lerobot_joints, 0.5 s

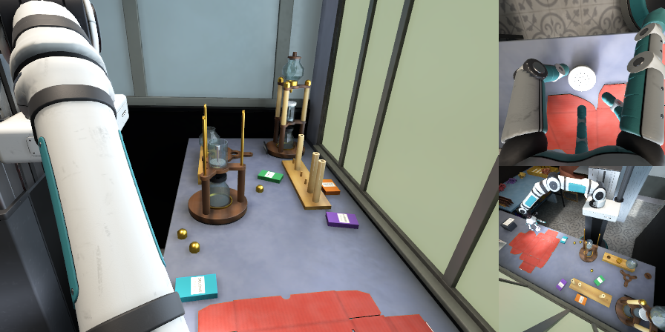R joints 68 70 56 -5 55 -93, 306 -644 64, -7 0 -100, 89 46 -6, 74, tips 0 -45 147, 109 -35 132, 27 36 147, -27 36 146, -113 -37 129. Torso joints 732. Base. Camera 349 -737 531, 20 88 -43, 98 -20 4
{"j1.pos": 67.8, "j2.pos": 69.9, "j3.pos": 56.3, "j4.pos": -4.5, "j5.pos": 55.2, "j6.pos": -92.5, "grip.pos": 47, "thumb_x.pos": 0.0, "thumb_y.pos": -45.3, "thumb_z.pos": 146.6, "index_x.pos": 109.3, "index_y.pos": -35.2, "index_z.pos": 132.5, "middle_x.pos": 26.6, "middle_y.pos": 36.4, "middle_z.pos": 146.5, "ring_x.pos": -26.7, "ring_y.pos": 36.5, "ring_z.pos": 146.3, "little_x.pos": -112.8, "little_y.pos": -36.7, "little_z.pos": 129.0, "t1.pos": 731.8, "forward.pos": 0.0, "left.pos": 0.0, "turn_left.pos": 0.0}

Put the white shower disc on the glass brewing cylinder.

{"j1.pos": 67.8, "j2.pos": 73.3, "j3.pos": 54.0, "j4.pos": -4.6, "j5.pos": 54.2, "j6.pos": -92.4, "grip.pos": 47, "thumb_x.pos": 0.0, "thumb_y.pos": -45.8, "thumb_z.pos": 146.6, "index_x.pos": 112.5, "index_y.pos": -36.2, "index_z.pos": 129.2, "middle_x.pos": 26.7, "middle_y.pos": 36.5, "middle_z.pos": 146.4, "ring_x.pos": -26.8, "ring_y.pos": 36.5, "ring_z.pos": 146.3, "little_x.pos": -113.4, "little_y.pos": -36.7, "little_z.pos": 128.4, "t1.pos": 731.8, "forward.pos": 0.0, "left.pos": -0.2, "turn_left.pos": 0.0}
